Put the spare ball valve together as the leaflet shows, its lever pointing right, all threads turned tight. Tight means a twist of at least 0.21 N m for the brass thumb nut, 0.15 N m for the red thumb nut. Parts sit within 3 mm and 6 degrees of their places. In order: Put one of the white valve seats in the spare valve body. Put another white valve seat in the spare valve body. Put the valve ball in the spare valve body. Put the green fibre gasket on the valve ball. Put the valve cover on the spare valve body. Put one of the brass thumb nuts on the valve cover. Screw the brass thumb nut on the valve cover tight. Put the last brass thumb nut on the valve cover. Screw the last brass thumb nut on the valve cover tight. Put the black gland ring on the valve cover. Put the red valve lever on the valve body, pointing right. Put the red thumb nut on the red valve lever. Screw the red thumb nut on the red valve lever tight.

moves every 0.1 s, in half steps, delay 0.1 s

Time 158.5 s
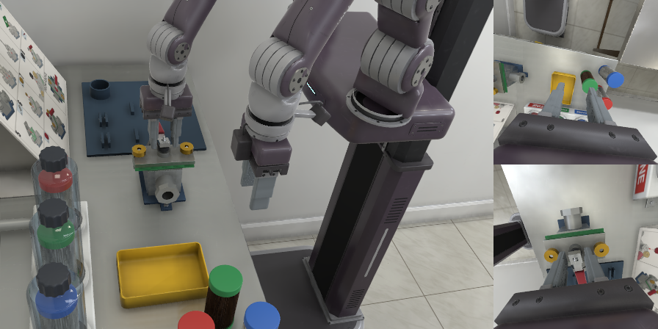C541 R483681469500600500404500470034e517576506 L525649402501600499526499403043e560542438

hold
R502486502
R502472504
R502450510500498500500
R500438518500494500500
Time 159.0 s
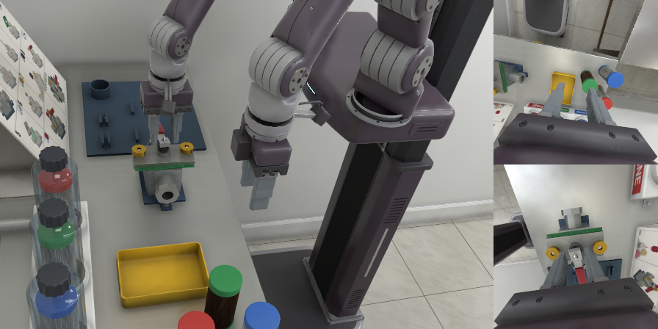C541 R483674470500600500405500469034e519572508 L525649402501600499526499403043e560542438

R496456542500484500500
R490484566500474500500
R484510592500462500500
R482526610502456500503
R482534620502452500500
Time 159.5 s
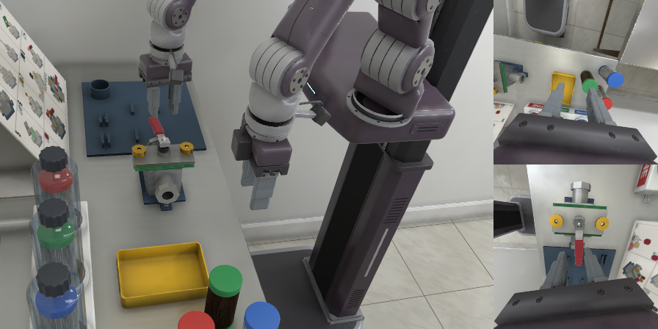C541 R480673489500600500416500445036e517565518 L525649402501600500526499403043e560542438

R482534622502450500500
R482534622502450502500
R482534622500452502500
R482536624502452500500
R482536624502450500503
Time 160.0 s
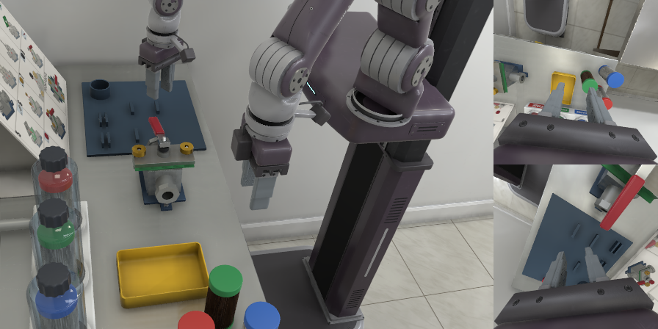C541 R474684524501600499453500412038e509566534 L525649402500600500526499403043e560542438

R482536622502450502500
R480534622502450502500
R480534622502450502500
R482536618502454502500
R486542600502462502500
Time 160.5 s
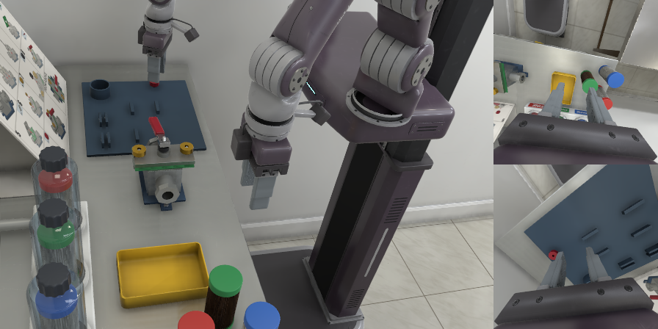C541 R469693555500600499496499400040e501573554 L525649402500600499526499403043e560542438

R490544574504470500500
R494540544504482500500
R496532518502492502500
R500518504
hold
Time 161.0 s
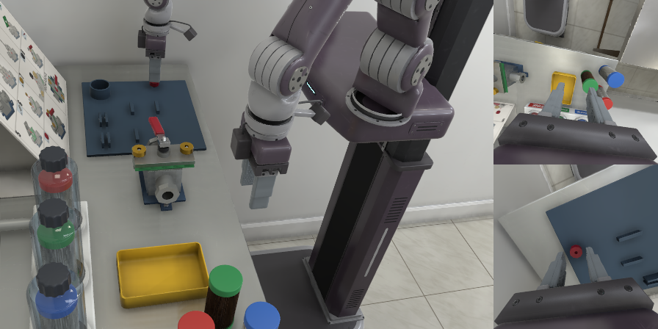C541 R468702563500600500508500400040e497581561 L525649402501600499526499403043e560542438

hold
hold
hold
R500500500
hold
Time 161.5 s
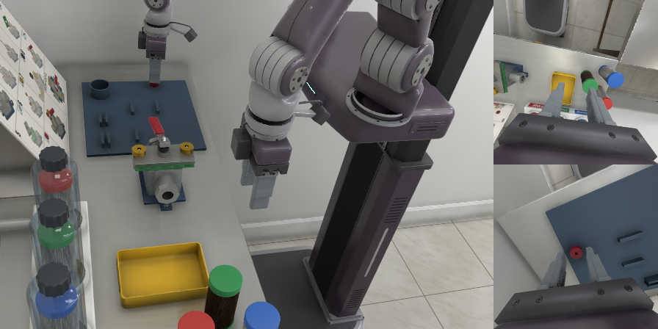C541 R468702563500600500508500400040e497581560 L525649402501600499526499403043e560542438

hold
R502498500
hold
hold
R502502500
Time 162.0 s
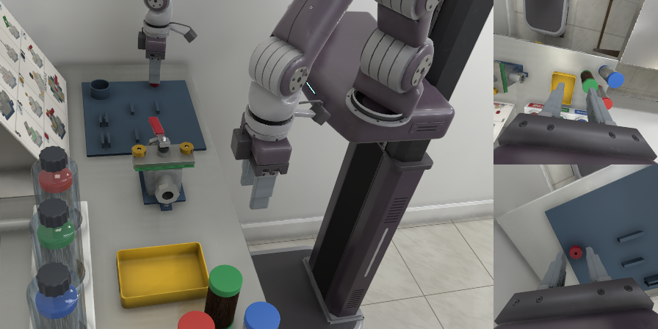C541 R468702563500600500508500400040e497581560 L525649402501600499526499403043e560542438

R500508500500502500500
R500514500
R502520500
R502518500
R502510500
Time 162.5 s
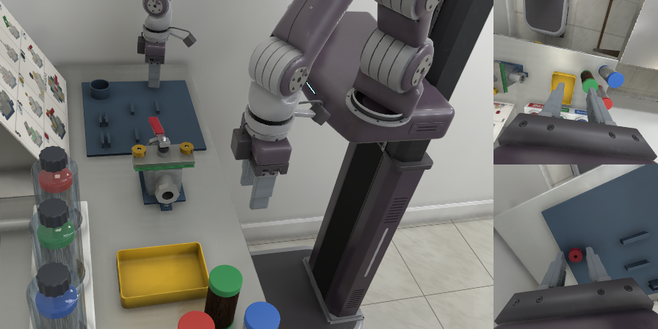C541 R468706563500600500507500400040e495585560 L525649402501600499526499403043e560542438

hold
R502500500
R502500500500500500461
hold
hold
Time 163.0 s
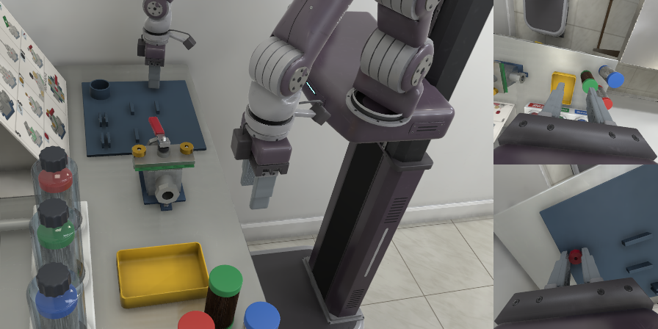C541 R468707563500600500507500400025e495586560 L525649402501600499526499403043e560542438

hold
hold
hold
R502484500 L496500506500486500500
R502470496500498500500 L490502514500466500500
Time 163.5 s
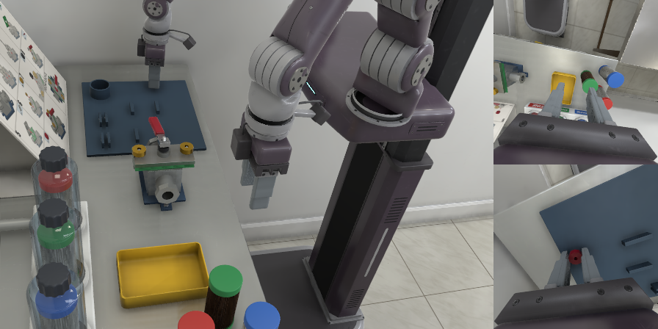C541 R468706563500600500507500400025e496585560 L524649403501600499529499404043e560542438

R504452482500490500500 L480504524500440500500
R508440462500480500500 L472504530500418502500
R512442430500464500500 L466506534500408502500
R516452404500448498500 L466506536500404502500
R520458390500440498500 L466506536500402500500
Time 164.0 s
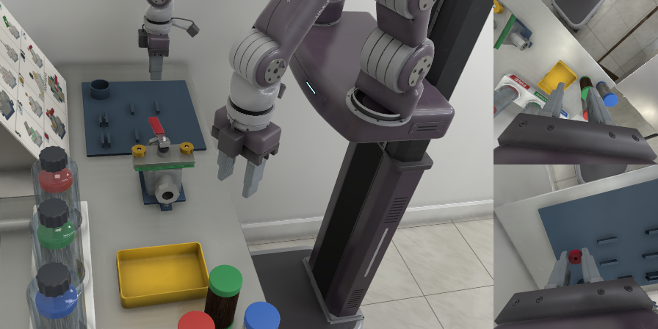C541 R470692549500600501532501405025e501573550 L516651411500600499586499449043e556543440

R520460386498438498500 L464506536500400500500
R520460384498438500500 L464508538500400502500
R522460384498436500500 L466508540500402502500
R522460384498436498500 L466506538502402502500
R522460384498438498500 L466508536500404502500
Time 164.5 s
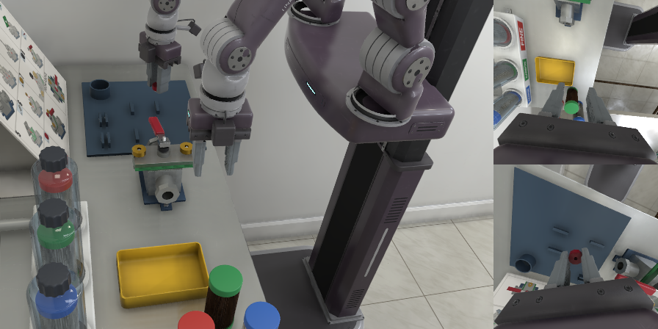C541 R475682518499600501579501439025e510566532 L506653421501600500593499537043e549545444

R522460384498438498500 L470520532500414502500
R520460384498436500500 L476530528500428502500
R520460384498436500500 L484530518500456502500
R520460386498438500500 L496524508500482502500
R520462392498442498500 L500512504500494502500
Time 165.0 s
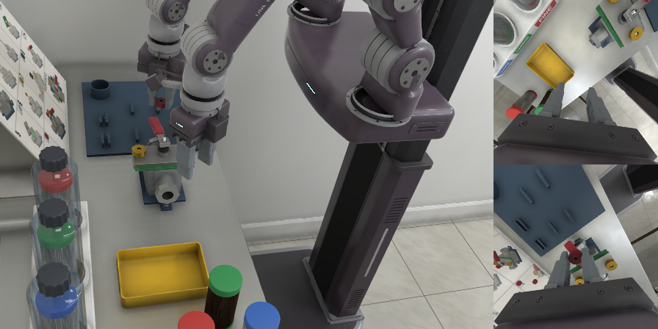C541 R480671487499600501600501492025e518564518 L500660426500600499561500579043e543549445

R518470404498448498500
R514492428498460500500 L502500502
R510514452498472500500
R504526474498484500500
R502526492
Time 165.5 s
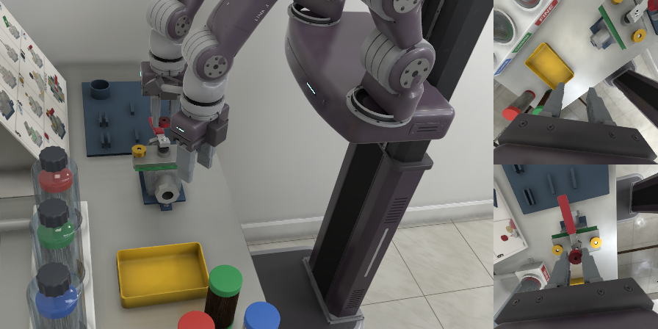C541 R483672470500600500597500525025e520570509 L500661426500600500560501580043e542550445

R502516500
hold
hold
hold
hold
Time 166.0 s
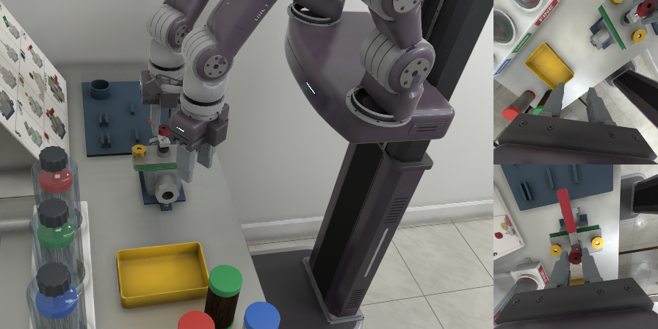C541 R483673470500600500597500525025e519571508 L501661426500600500560501580043e542550445

hold
R500498504 L500498504
hold
R502498504
hold
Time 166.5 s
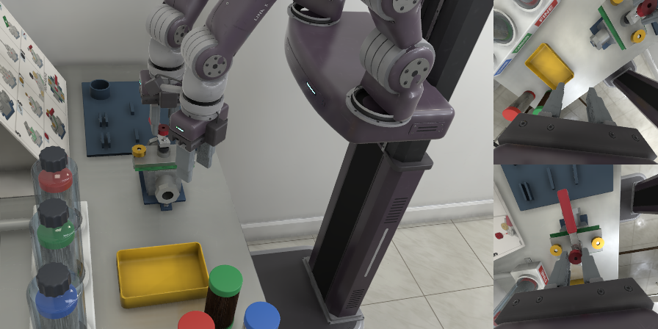C541 R483673470500600500597500525025e519571508 L500661426500600500560501580043e542550445

hold
hold
R502500502
R504504504
R506506504
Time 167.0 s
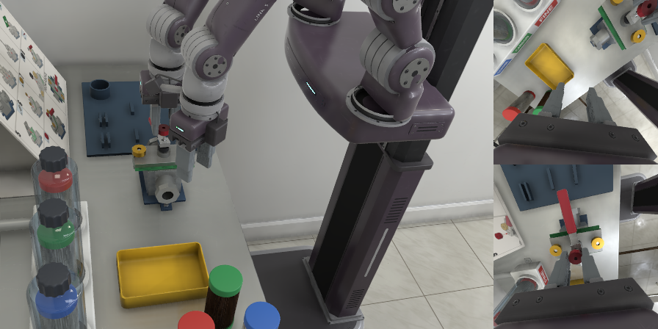C541 R483674470500600500597500525025e519571508 L500661426500600500560501580043e542550445

R504506502
R502504502
R502504502
R502504502
R502508502
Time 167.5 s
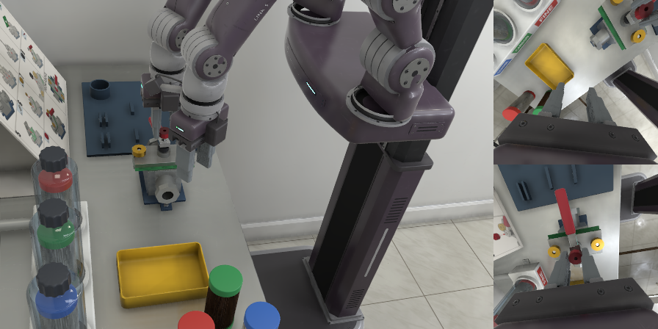C541 R483676470500600500597500525025e519572508 L500661426500600500560501580043e542550445

R500508502
R502508504
R502506504
hold
hold
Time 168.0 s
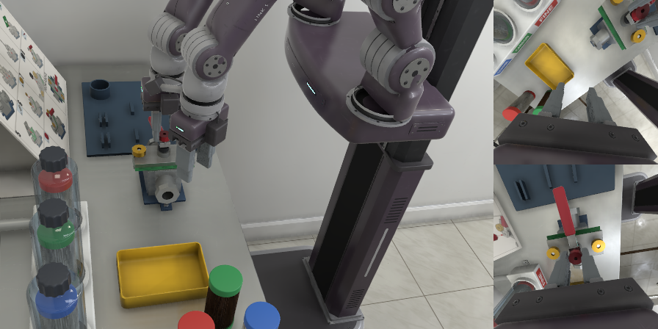C541 R483677470500600500597500525025e519573507 L500661426500600500560501580043e542550445

hold
R500498502
hold
hold
hold
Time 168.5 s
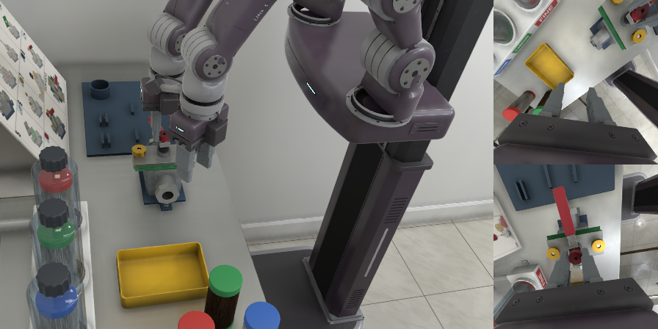C541 R483677470500600500597500525025e518573507 L500661426500600500560501580043e542550445

R502498502500500500511
hold
hold
hold
R502494504
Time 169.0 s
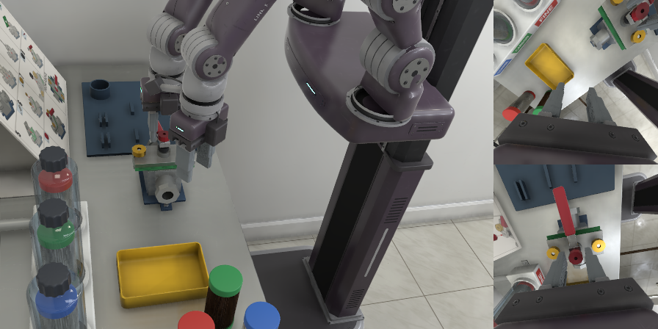C541 R483677470500600500597500525036e518573507 L500661426500600500560501580043e542550445

R502484504500500502500
R500474508498500502500 L500498508
R498466516492500498500 L496498518
R492472532482500494505 L488500538500502500500
R486490556468498490500 L476502564
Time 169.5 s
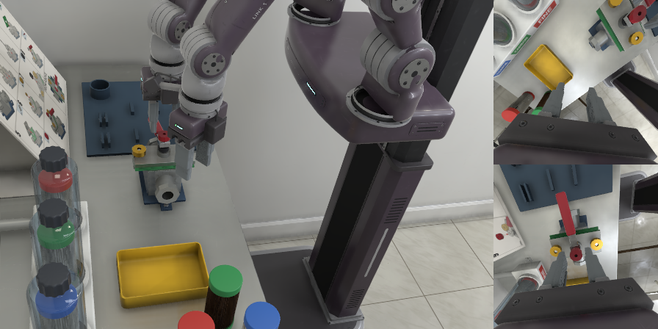C541 R482671473502600493597500525041e519568512 L499661430500600500561500579043e541550447

R480506580456498486505 L466504586500502500500
R474512596448498486500 L460504604
R474514594446498486503 L456506612502502500500
R480516576452498488500 L458506612502504500500
R486522548462498492500 L462510602
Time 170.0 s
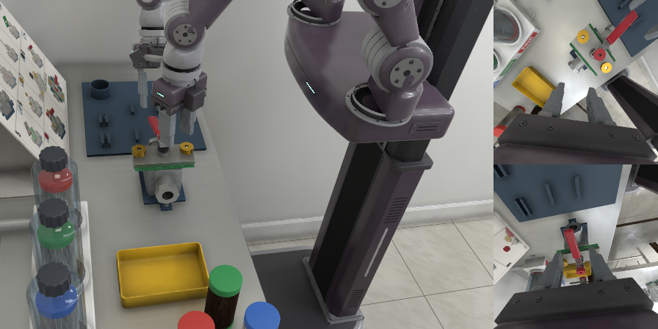C541 R476675496515584448596499526049e508570536 L487663460500600499563500578043e534553460

R498536512476500496500 L470520580502502500500
R506544486488500498500 L478528554
R508538478 L490530526
R508524482 L498524510
L502512502
